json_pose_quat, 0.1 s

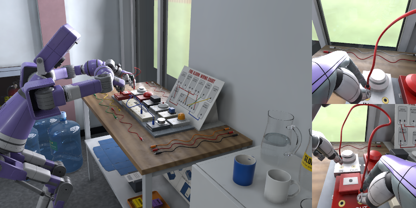R 614 184 881, 21 43 -88, 91 -42 1, 0, tips 15 37 124, 16 59 125, 6 45 63, -10 43 56. L 738 247 880, 25 -50 -83, -91 -42 -2, 0, tips 15 -37 124, 16 -58 125, 7 -45 63, -10 -43 56. Base. Camera -60 -1703 1552, 42 83 -36, 89 -45 1
{"right": {"position": [0.614, 0.184, 0.881], "rotation": [0.128, -0.817, -0.522, -0.210], "gripper": 0.000, "thumb": [0.015, 0.037, 0.124], "index": [0.016, 0.059, 0.125], "middle": [0.006, 0.045, 0.063], "ring": [-0.010, 0.043, 0.056]}, "left": {"position": [0.738, 0.247, 0.880], "rotation": [0.147, 0.805, -0.518, 0.249], "gripper": 0.000, "thumb": [0.015, -0.037, 0.124], "index": [0.016, -0.058, 0.125], "middle": [0.007, -0.045, 0.063], "ring": [-0.010, -0.043, 0.056]}, "base": [0.000, 0.000, 0.000]}

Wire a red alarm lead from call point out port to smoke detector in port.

{"right": {"position": [0.614, 0.184, 0.874], "thumb": [0.015, 0.046, 0.121], "index": [0.017, 0.050, 0.122], "middle": [0.006, 0.045, 0.064], "ring": [-0.010, 0.043, 0.057]}, "left": {"position": [0.738, 0.247, 0.873], "rotation": [0.149, 0.805, -0.517, 0.250], "thumb": [0.016, -0.046, 0.121], "index": [0.017, -0.050, 0.123], "middle": [0.007, -0.045, 0.064], "ring": [-0.010, -0.043, 0.057]}}
